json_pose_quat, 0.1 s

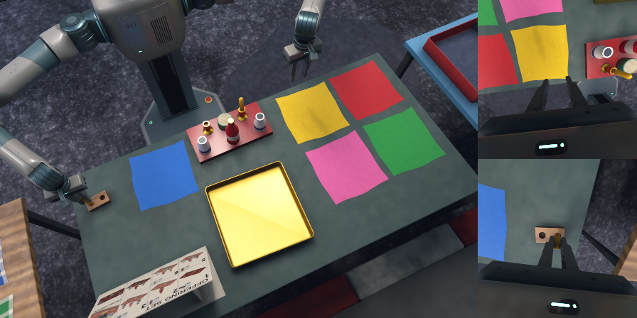R 554 -486 81, 0 0 -100, 0 -100 0, 17. L 485 458 227, 1 0 -100, 0 -100 0, 44. Base. Camera 1146 -39 1274, -38 13 -92, 41 91 -4
{"right": {"position": [0.554, -0.486, 0.081], "rotation": [0.001, -1.000, 0.002, -0.001], "gripper": 0.017}, "left": {"position": [0.485, 0.458, 0.227], "rotation": [0.000, -1.000, 0.000, -0.004], "gripper": 0.044}, "base": [0.000, 0.000, 0.000]}

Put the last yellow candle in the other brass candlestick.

{"right": {"position": [0.555, -0.486, 0.087], "rotation": [0.001, -1.000, 0.002, -0.002], "gripper": 0.013}}
